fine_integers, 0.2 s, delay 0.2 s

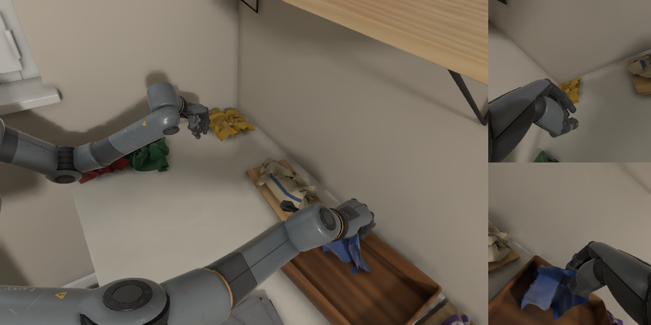R 845 -173 123, 36 8 -93, 91 20 37, 0, tips 17 42 121, 24 57 124, 6 58 124, -13 53 121. L 630 331 124, 11 8 -99, -78 -61 -14, 10, tips 17 -33 124, 25 -60 125, 6 -60 125, -14 -61 121. Camera 405 -538 740, 31 70 -64, 92 -38 3
84473,-17273,12307,17986,22443,4306,0,1747,4231,12128,2443,5719,12389,560,5766,12384,-1310,5299,12107,62994,33069,12428,-27118,13211,-943,1048,1688,-3315,12373,2467,-6004,12488,560,-6021,12480,-1380,-6070,12078

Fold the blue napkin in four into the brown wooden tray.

82342,-17693,10718,18354,22935,3458,0,1867,5469,11621,2344,4728,11990,560,5366,12175,-1322,5328,12107,63017,33083,12407,-27119,13210,-944,1101,1694,-3282,12381,2456,-6057,12493,560,-6030,12498,-1399,-6074,12079
